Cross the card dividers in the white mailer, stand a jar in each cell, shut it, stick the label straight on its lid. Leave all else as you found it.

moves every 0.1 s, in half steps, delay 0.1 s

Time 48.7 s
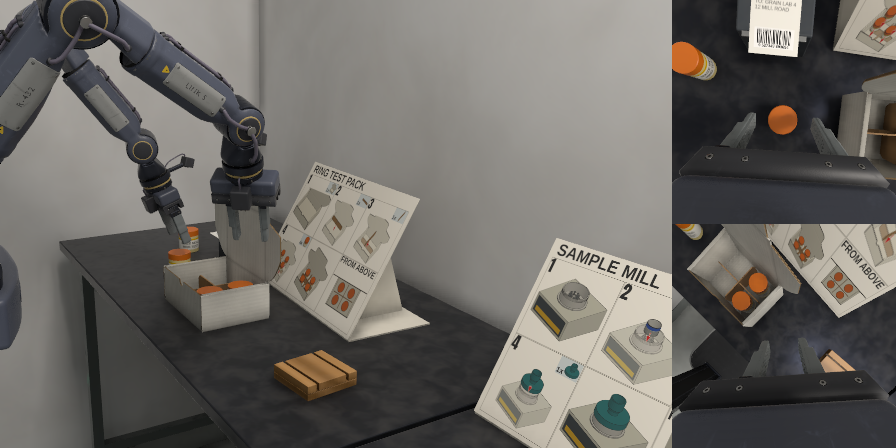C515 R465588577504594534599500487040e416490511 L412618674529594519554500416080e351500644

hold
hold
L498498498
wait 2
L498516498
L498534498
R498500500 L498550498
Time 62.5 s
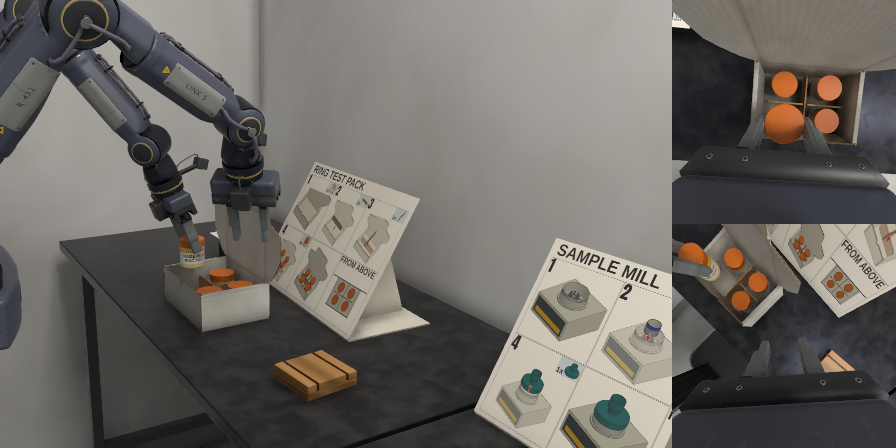C515 R465588577504594534599500487040e416490511 L428609628529594518554500416051e363493610

hold
L498498502
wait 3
L496518500
L496540500
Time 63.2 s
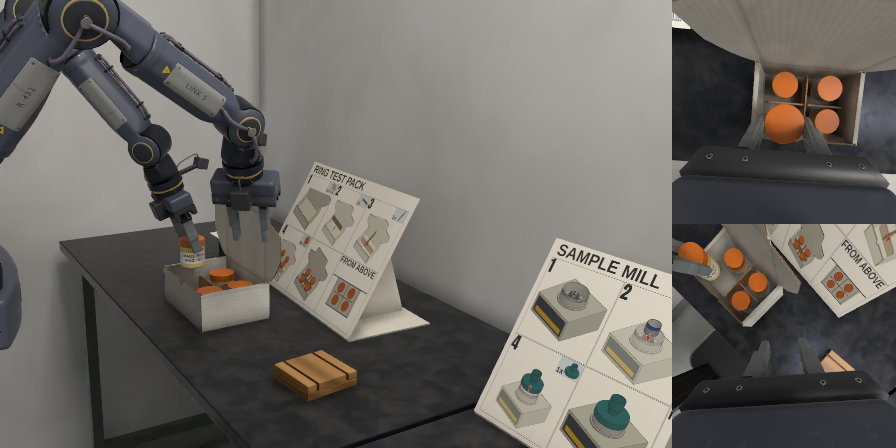C515 R465588577504594534599500487040e416490511 L428610628529594518554500416051e364493610

L498564502
L498574502
L498566500
L498552498
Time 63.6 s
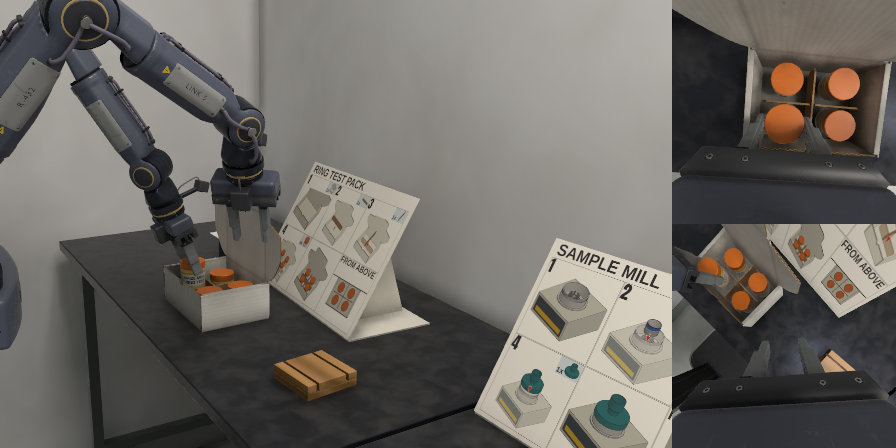C515 R465589577504594534599500487040e416490511 L428625628529594518554500416051e372502608

L496534500
L496526500500500500511
hold
L498502500
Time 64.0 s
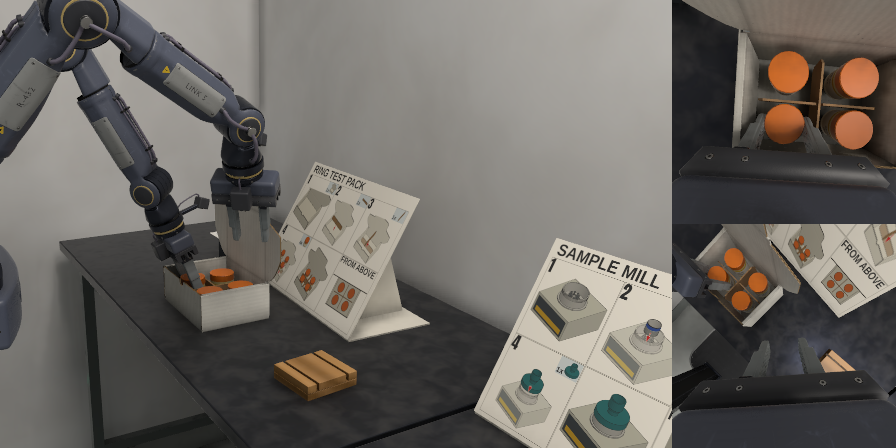C515 R465588577504594534599500487040e416490511 L428631628529594518554500416059e375506607

hold
hold
hold
L498480500
L498456500
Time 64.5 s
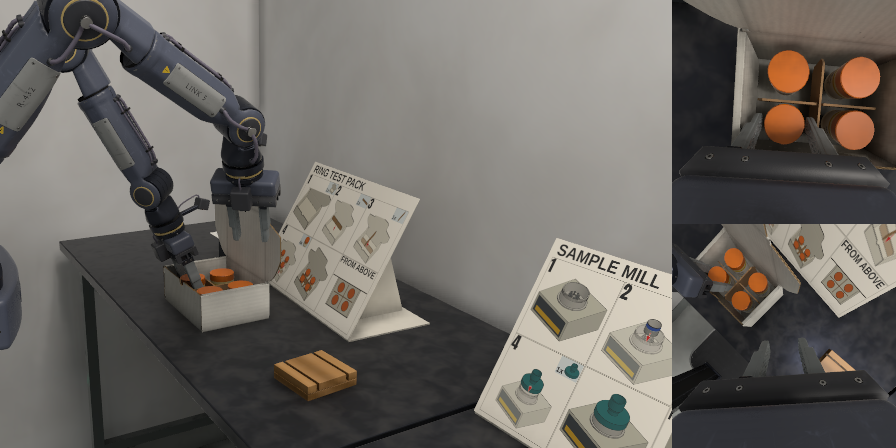C515 R465588577504594534599500487040e416490511 L428631628529594518554500416062e375505607

L498430502
L495416508e450448528
L489424535
L483440567
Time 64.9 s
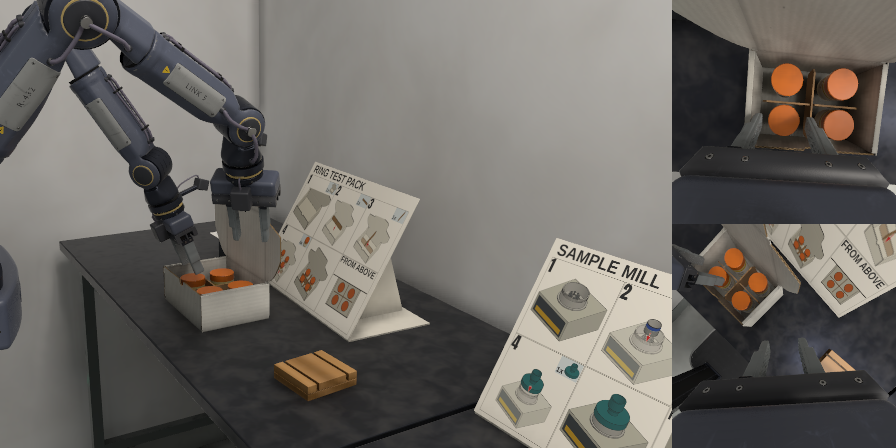C515 R465588577504594534599500487040e416490511 L428616629529594518554500416062e365495612

L480460581
L480468581
L485476561
L489484539
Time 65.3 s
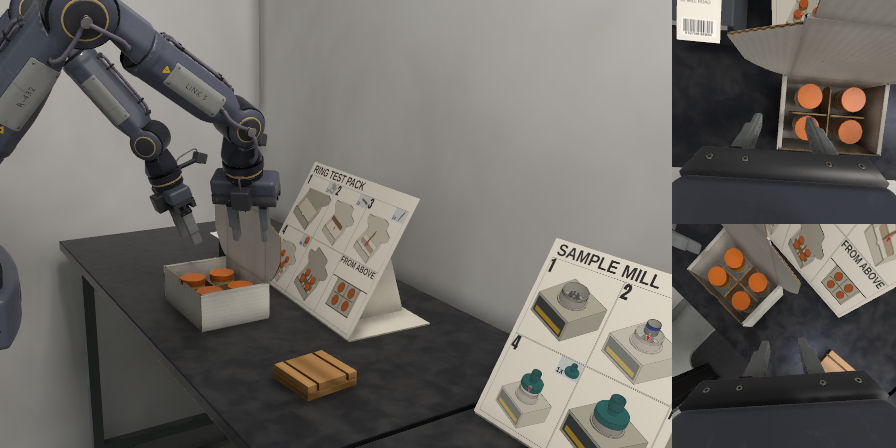C515 R465588577504594534599500487040e416490511 L424608646529594518554500416062e357492625

L495492518
hold
hold
hold
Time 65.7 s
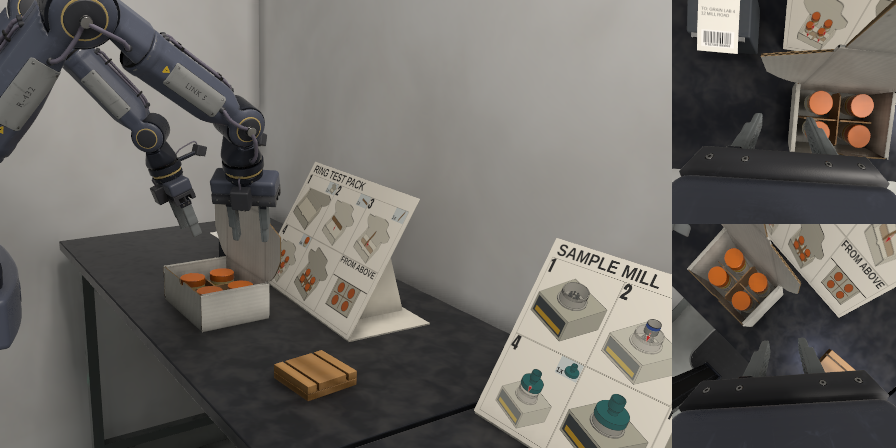C515 R465588577504594534599500487040e416490511 L424606649529594518554500416062e356492626

hold
R502498506502494500500 L498496504500506500478
R507498515506486500500 L499492508500516498500
R512498523508478503500 L503488516498524496500
R514498527510472503500 L503486518498530494500
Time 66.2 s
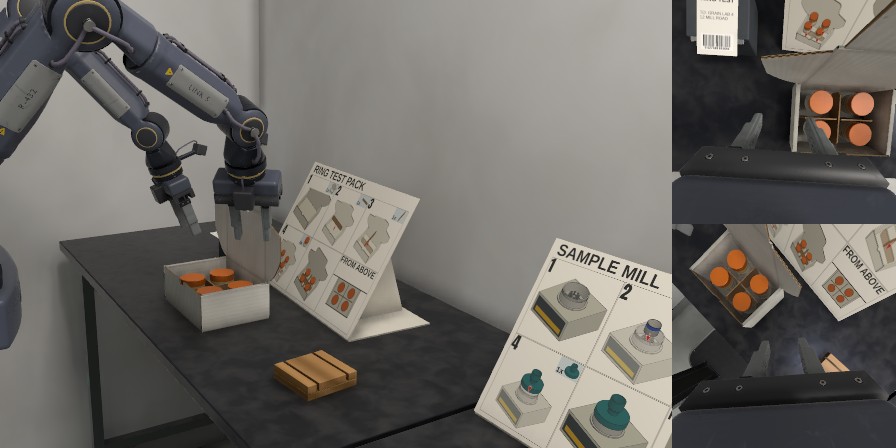C515 R466588579502593537600501494040e419493510 L424605650531594516547499412062e353493631

R518496531512468503500 L502484524499534492500
R520496534514466503500 L502482524499538492500
R520498534514468503500 L502482524498536494500
R520498534514468503500 L502482524498536494500
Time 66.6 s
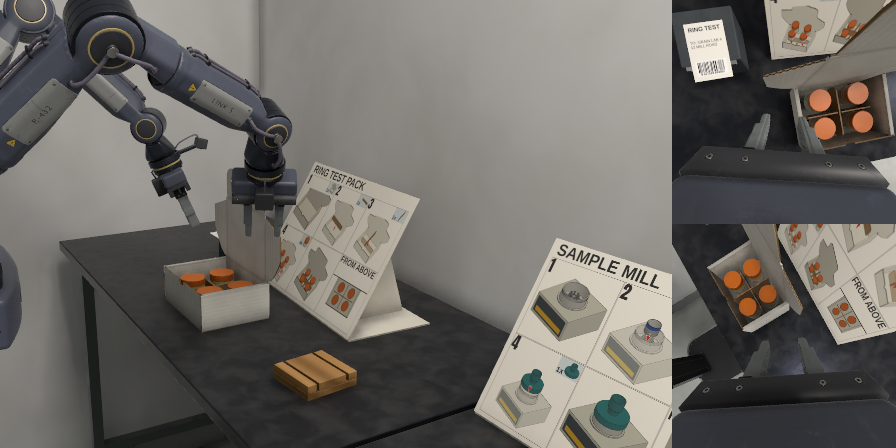C515 R471588586490589544598503518040e427502511 L425602655538592506524497403040e344495645

R518496533512466503500 L502484522499538492500
R518496531512466501500 L502484522499538492500
R516496529512468501500 L502484520498536494500
R516498525512472503500 L503482518498536494500
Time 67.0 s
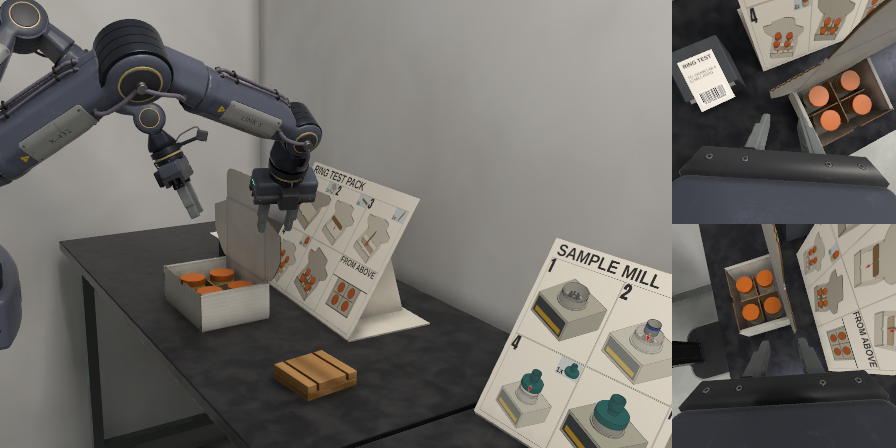C515 R475588593477585547591502541040e434512515 L426599660543590494497495400040e336502656

R512498521510478503500 L505482518499538492500
R505498512506486500500 L505484516499538492500
R502498504 L505484510498536494500
L507482509498536494500
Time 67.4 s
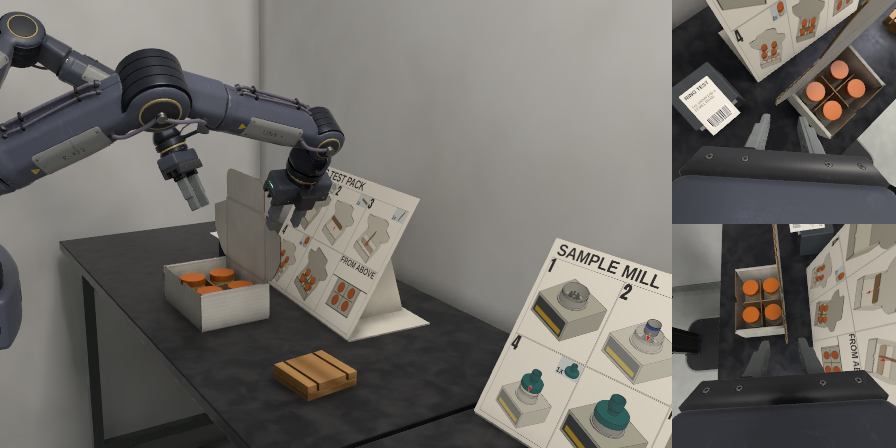C515 R478587596469582548584500554040e438519519 L427596664544588481470495405040e332509664

R498498500 L510484505499536492500
L510484505499536492500
L508484505498536494500
L508484505498536494500
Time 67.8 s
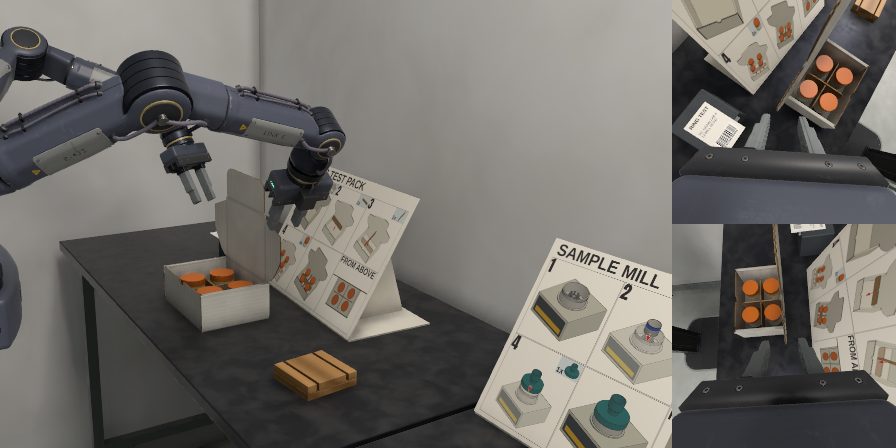C515 R478587597469582548584500554040e438519519 L429592666542585469446496416040e333517668

L508484503498536494500
L508484503498536494500
L508484503498536494500
L508486503498532494500
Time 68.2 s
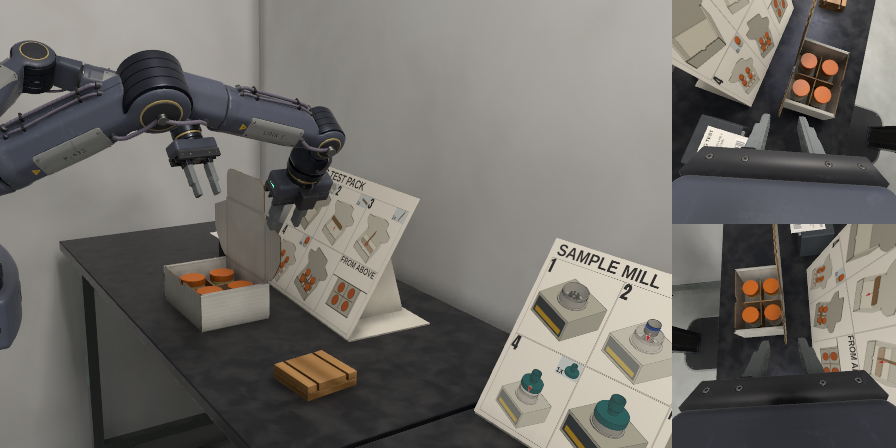C515 R478587597469582548584500554040e438519519 L431589667535583457425498433040e337524670

L506490502498524494500
L502492502500516496500
hold
hold
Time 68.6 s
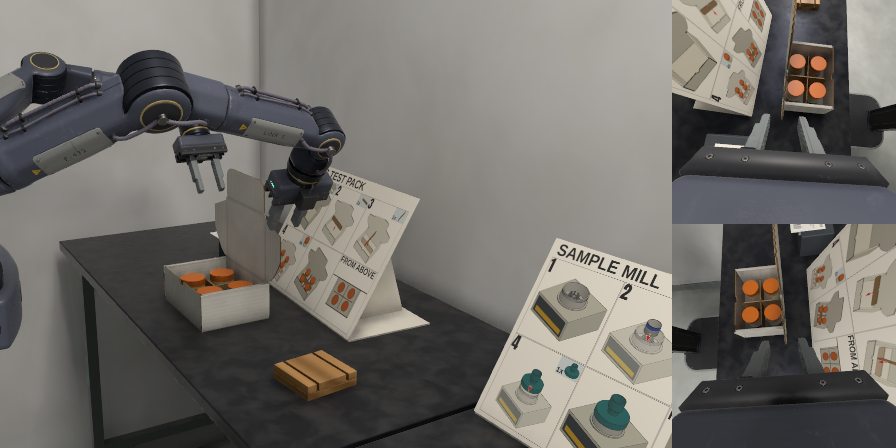C515 R478587597469582548584500554040e438519519 L432587668531582452416500446040e341527669

L498498498
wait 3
R498498498
R498498496 L500498496
hold
hold
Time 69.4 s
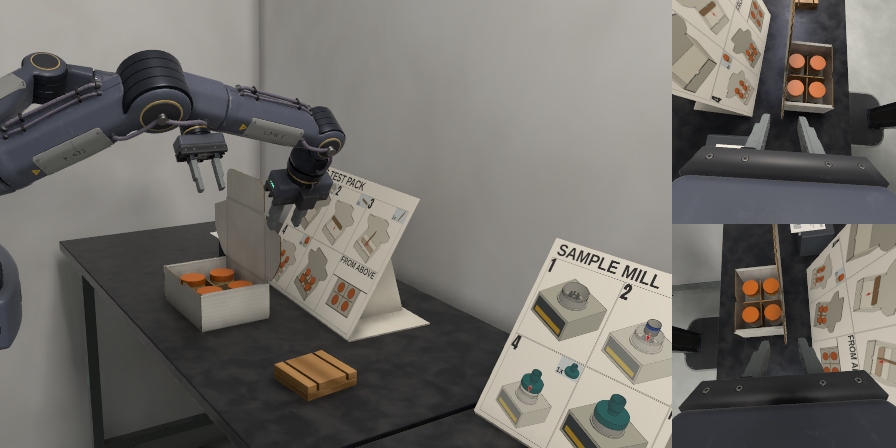C515 R478587596469582548584500554040e437519519 L433587667531582452416500446040e341527669

hold
R494512506 L503512492
R489524515 L507524484
R484536523 L512536477
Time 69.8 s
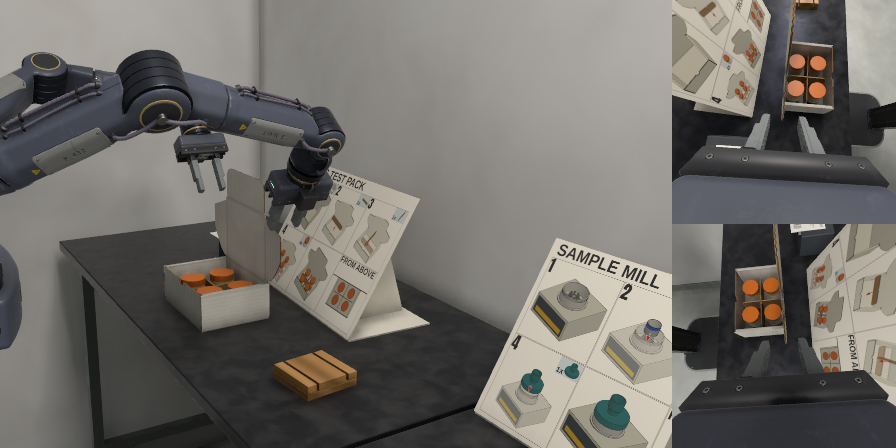C515 R477589597469582548584500554040e438520520 L433589666531582452416500446040e342528669

R484538523 L514538475
R485534519502498500500 L512534477
R489524513 L507524484
R493510508500500500500 L503512490
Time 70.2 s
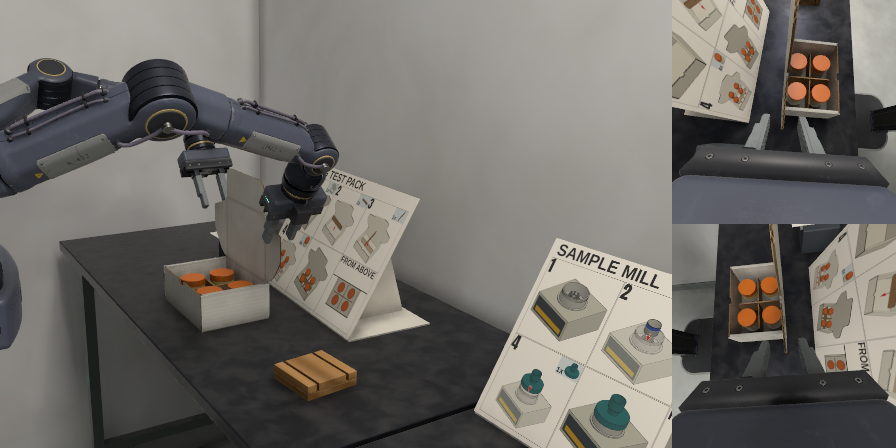C515 R474597602469582548584500554040e439523522 L436596662531582452416500446040e344531669

R496502502
L498498500
R498498498500500500460 L498498500500500500460
L498498500
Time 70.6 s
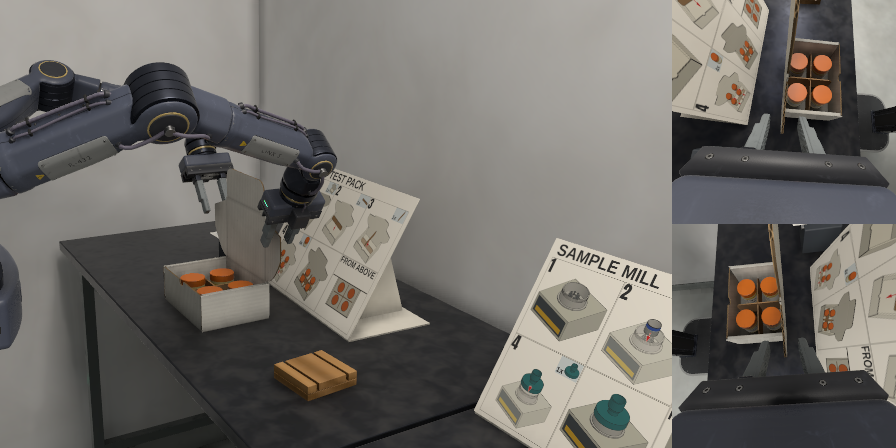C515 R474598603469582548584500554040e439523522 L437598661531582452416500446040e345531669

hold
hold
hold
hold
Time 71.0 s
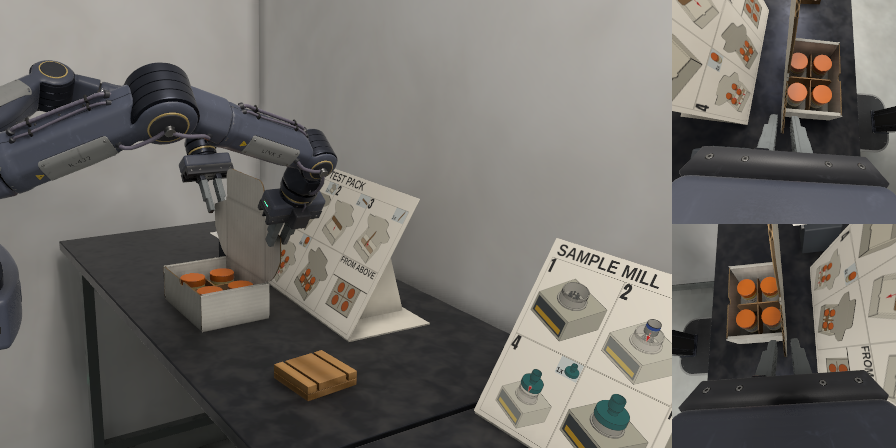C515 R474598603469582548584500554005e439523522 L437598661531582452416500446004e345531669

hold
hold
hold
R494498496500510500500 L492498495500492500500
R490498493502520498500 L488498493500480498500e473488510
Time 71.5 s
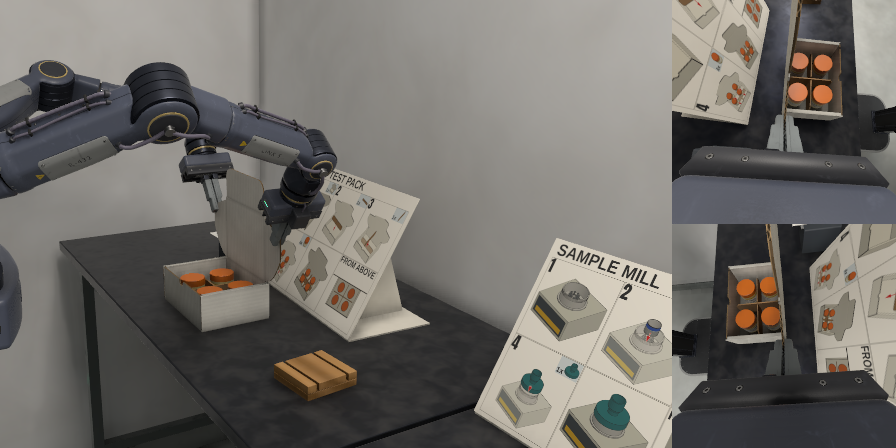C515 R474598603469582549585500553002e439522521 L437598661531582452416500446002e343530669

R485498491502530498500 L485498489500470498500
R483498491502534498500 L485498487500466498500
R483500491502538500500 L485498487500462498500
R483500493502538500500 L487498487500462498500
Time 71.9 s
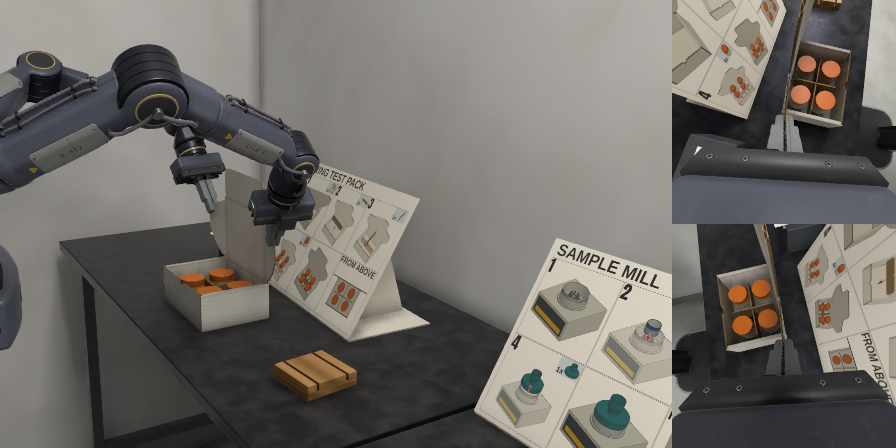C515 R472598601480582554593498537002e436516516 L434598660541582459428502431002e337525671

R480500495502540498500 L487498485500460498500
R480500495502538498500 L489500485500462498500
R480500497502538500500 L489498483500462498500
R482500497502538500500 L491498483498462498500
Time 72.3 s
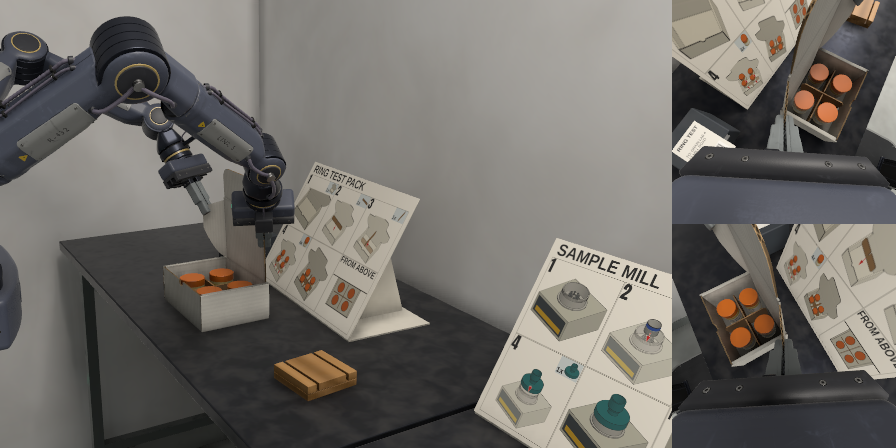C515 R468598600500580559600496506002e430505513 L432598656554581475453504412002e331513666

R480500498502540500500 L491500481498460498500
R480500500502538500500 L491500481500462498500
R482500501502538500500 L493500481500462498500
R482500503502538500500 L495502482498462498500
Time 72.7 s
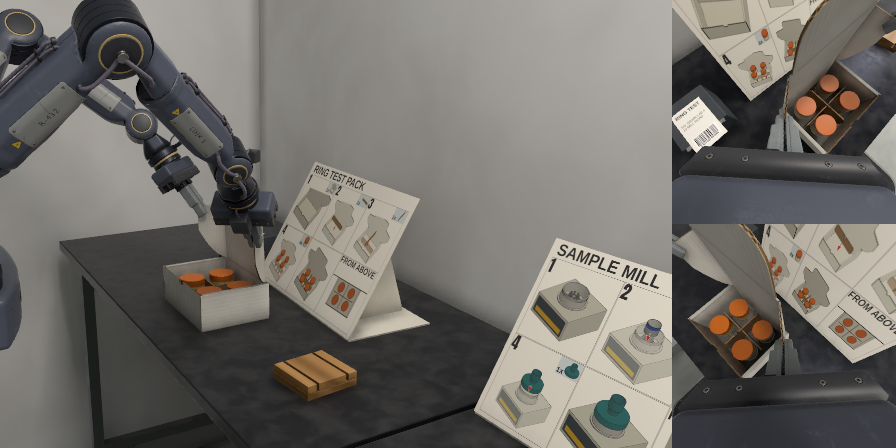C515 R464598600517579559597496477002e423497518 L430598653560579491480504402002e335500655

R482502505502538498500 L496502480498462498500
R482502505504536498500 L496502480498462496500
R480502504504536498500 L496504480498462494500
R480504504506536498500 L496504480500464494500
